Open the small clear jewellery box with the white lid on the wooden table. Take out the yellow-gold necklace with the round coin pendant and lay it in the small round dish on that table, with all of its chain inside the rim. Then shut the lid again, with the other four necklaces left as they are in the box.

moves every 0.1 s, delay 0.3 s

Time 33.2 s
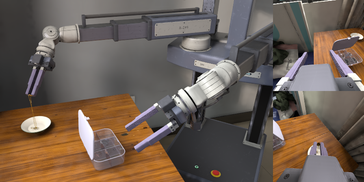C528 R408623469483564426403500523011e442581524 L499615398418551475470500596080e566581433

R500524500e500523500 L500525500e499523499
R500524500e500523500 L500524500e499523499
R501524500e500523500 L501524500e500523500
R501524500e500523500 L501524500e500523500
R501524500e500523500 L501524500e500523499
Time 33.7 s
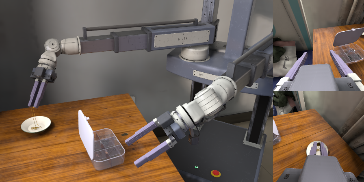C528 R408635469483564425403500523011e442594524 L499627398418551475470500596080e566594433

R500524500e500523500 L501525500e500523499
R500523500e500523500 L501523500e500523500
R501520500e501523502 L501520500e501523500
R501515500e501519502 L500515500e501519500
R501508501e500511502 L500509500e501511500
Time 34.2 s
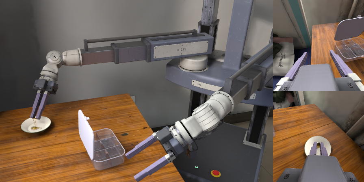C528 R408648469483564425403500523011e442606524 L499640398418551475470500596080e566606433

R500502500
hold
L501499500
hold
hold
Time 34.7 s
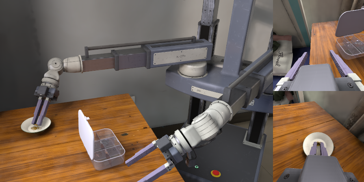C528 R408654469482563424403500523011e442614525 L499645398417550474470500596080e567614433

R501499500500500500524
hold
hold
hold
hold
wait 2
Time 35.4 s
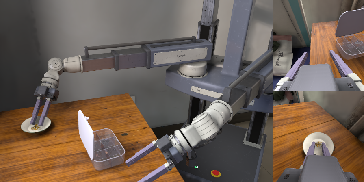C528 R408654469482563424403500523027e442614524 L499645398417550474470500596080e567614433

hold
hold
hold
R500498501
hold
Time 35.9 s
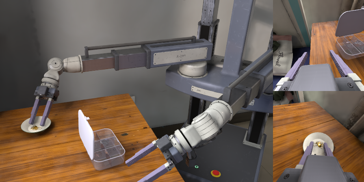C528 R408654469482563424403500523035e442614524 L499645398417550474470500596080e567614433

hold
hold
R501498500499500500500
R501490500495500501500
R501482500490500503500
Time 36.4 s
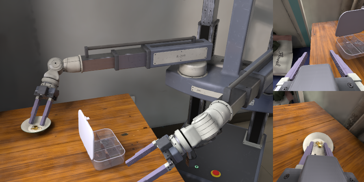C528 R408654469482563424403500523035e442614525 L499645398417550474470500596080e567614433

R503475499487499504500
R508471497486497504500
R516471494486493503500
R524473492487489502500
R530476489489486501500
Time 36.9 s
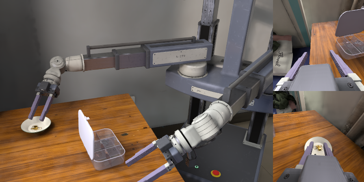C528 R408646469481551416402500522035e444614528 L499645398417550474470500596080e567614433

R534479488491485501500
R537482487492484500500
R538485487494483500500
R538487486495482500500
R537488486495482500500
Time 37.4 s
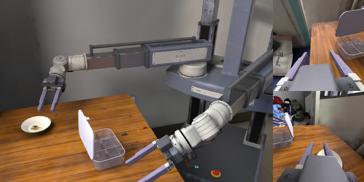C528 R422635464500532405400500500035e446614531 L499645398417550474470500596080e567614433

R536490487496483499500
R536492488497484499500
R533494489498486499500
R528495490499487499500
R516496494499492500500
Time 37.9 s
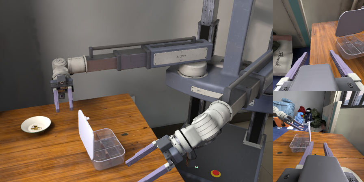C528 R442629457529524407405500470035e447614525 L499645398417550474470500596080e567614433

R506498498500497500500
hold
hold
R502498489
R505498479500500501500
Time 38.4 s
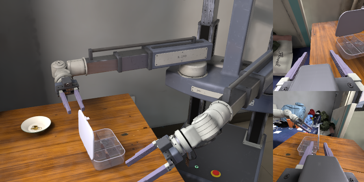C528 R451628454543522412410500456035e448614519 L499645398417550474470500596080e567614433

R513499478499499503500
R520500484499499506500
R525503492498498511500
R526505499497497515500
R523508505497495518500
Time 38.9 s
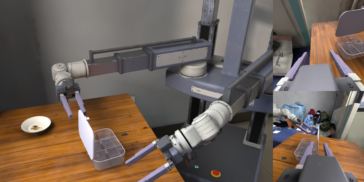C528 R455628447543522413411497455035e449614513 L499645398417550474470500596080e567614433

R519510507498495519500
R515513506499495519500
R513515505500495519500
R510514505501494518500
R509512505500493517500
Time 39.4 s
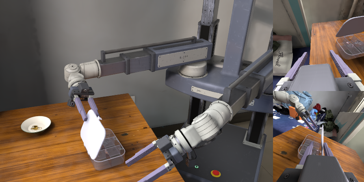C528 R466633448542529414419470450035e461614513 L499645398417550474470500596080e567614433

R507511506500494515500
R504511507501495513500
R500508510501497509500
R495503513501499503500
R493500516502501498500
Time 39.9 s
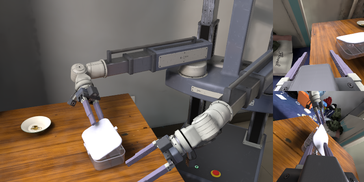C528 R471640451540541418437447443035e467614514 L499645398417550474470500596080e567614433

R494498514502502495500
R500493508501504491500
R506488500500505487500
R510488488501506486500
R511493477503506487500
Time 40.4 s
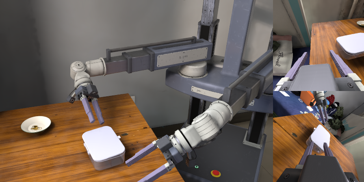C528 R468641457540543419437448442035e466614518 L499645398417550474470500596080e567614433

R513497469505505488500
R513501467506505490500
R513504470506504494500
R511506475506502497500
R508508483505501500500
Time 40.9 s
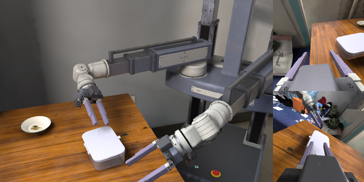C528 R474638447541538417422468447035e469614513 L499645398417550474470500596080e567614433

R505509490505501502500
R503508496505500502500
R501508498505500502500
R501508499504500502500
R500508500504500503500
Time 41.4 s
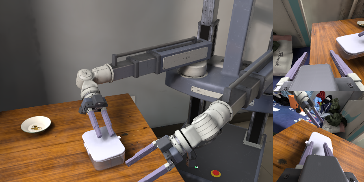C528 R478642438539545420419475447035e474614503 L499645398417550474470500596080e567614433

hold
R499507500
hold
hold
R499498500499501500540
R499490500496502496540
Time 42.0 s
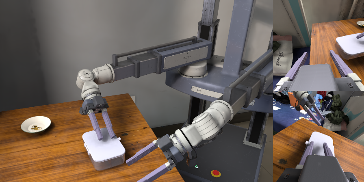C528 R478644437539548421419477446034e474614501 L499645398417549474470500596080e567614433

R499483502495504491540
R498482508497506489540
R491486521499509489533
R485490535500511491500
R482493544500512493500
R481494546500512495500
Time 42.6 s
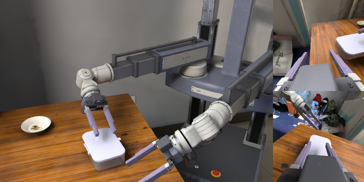C528 R478639439539539417414485452056e474614505 L499646398417550474470500596080e567614433

R481496546500512496500
R481497545500512497500
R482498542500511498500
R483498538501510498500
R485499534501508498500
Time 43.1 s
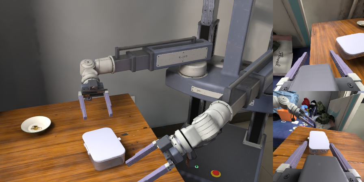C528 R468636460526534410404496471080e475614527 L499645398417550474470500596080e567614433

R488499528501507499500
R494499516
hold
R500499500500500500500
hold
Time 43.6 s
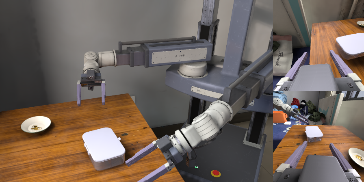C528 R459636479511534407401500488080e476614544 L499645398417550474470500596080e567614433

hold
hold
hold
hold
hold
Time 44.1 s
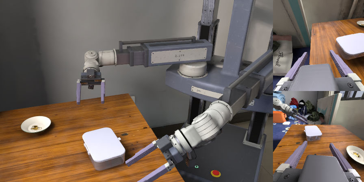C528 R458636481510534406401500489080e477614546 L499645398417550474470500596080e567614433

hold
hold
hold
hold
hold
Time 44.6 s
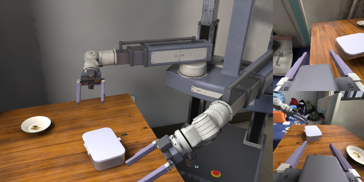C528 R458636481510534406401500489080e477614545 L499645398417550474470500596080e567614433

done
